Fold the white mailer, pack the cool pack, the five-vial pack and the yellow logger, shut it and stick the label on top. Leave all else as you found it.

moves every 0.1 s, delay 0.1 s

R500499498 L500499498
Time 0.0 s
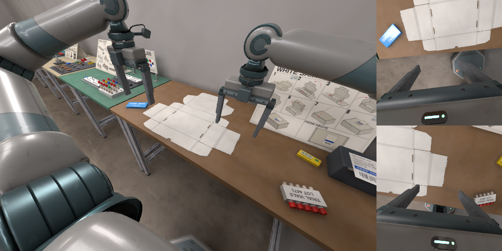C541 R541579336500600500583500445128e607525284 L449562361500600500583500445128e375524333 E533541

R500497498 L500497498
R500494499e499496501 L500493498e501495501
R500488499e499490501 L500487499e501488501
R500481499e499483501 L501481499e501481501
R501475498e499477501 L501475498e501476501
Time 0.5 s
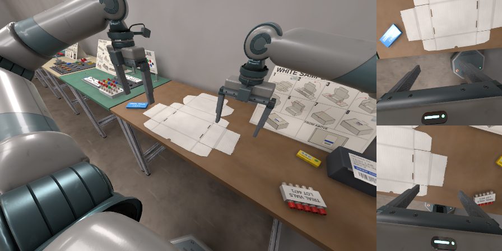C541 R541579336500600500583500445128e607524284 L449561361500600500583500445128e375523333 E533541

R501469498e499473501 L500469498e501472501
R501465498e498470500 L500465498e502469500
R500468498e498472501 L500468498e502471500
R500471498e498474501 L500471498e501473501
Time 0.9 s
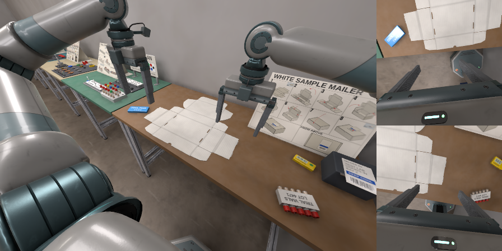C541 R542577336500600500583500445128e607523283 L449560361500600500583500445128e375522333 E533541

R500473499e499475502 L500473499e501473501
R500472499e499474501 L500472499e501472501
R500473499e499474501 L501473498e501473501
R500472498e499474501 L501472498e501473501
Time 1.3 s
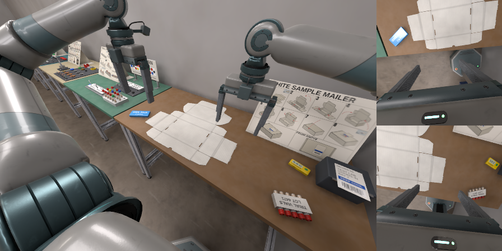C541 R541577336500600500583500445128e607523283 L449560361500600500583500445128e375522333 E533541

R500471498e499474501 L501471498e501472501
R500472498e499474501 L500472498e501472501
R501473498e499474501 L500471498e501472501
R501473498e499474501 L500472498e501473501
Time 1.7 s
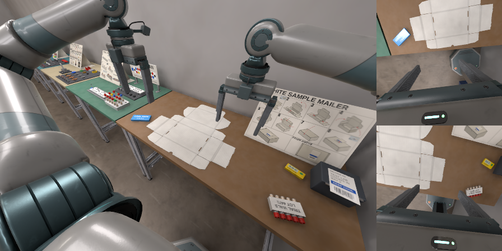C541 R541577336500600500583500445128e607523283 L449560361500600500583500445128e375522333 E533541

R501472498e499474501 L500471498e501473501
R500472498e499474501 L500472498e501473501
R500472499e499474501 L500472498e501472501
R500471499e499473501 L501471499e501472501
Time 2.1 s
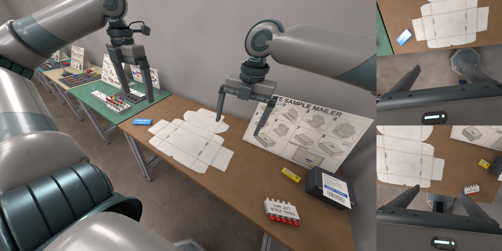C541 R541577336500600500583500445128e607523283 L449560361500600500583500445128e375522333 E533541

R500472499e499474501 L501472499e501472501
R500472498e499474501 L501472498e501473501
R500474498e499476501 L500474498e500474501
R500478498e500478502 L500477498e499476501
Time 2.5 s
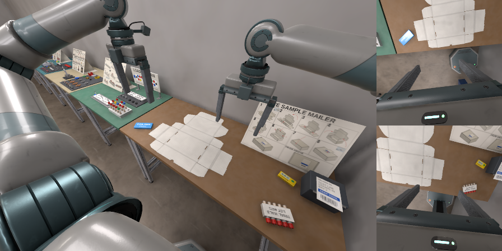C541 R541577336500600500583500445128e607523283 L449560361500600500583500445128e375522333 E533541

R501484498e500483502 L500483498e500481501
R501490498
hold
hold
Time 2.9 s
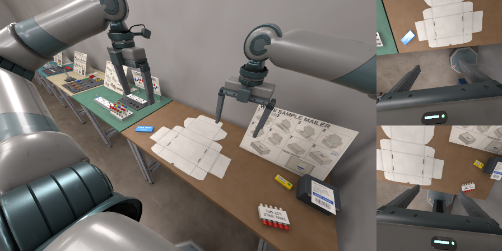C541 R541579336500600500583500445128e607525284 L449562361500600500583500445128e375525333 E533541

hold
hold
hold
R500499498 B499504500
B497511499
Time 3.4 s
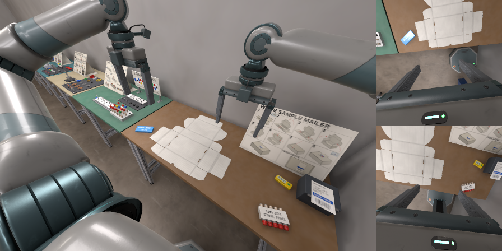C541 R541579336500600500583500445128e607525283 L449562361500600500583500445128e374524333 E533541

B494520498
B491528497
B489536496
B487543496
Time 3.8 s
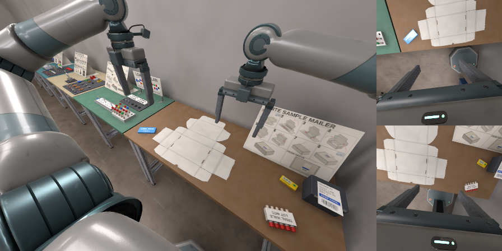C541 R541579336500600500583500445128e606525284 L448562361500600500583500445128e374525333 E533541

B486550495
B484555494
B483559494
B482561494
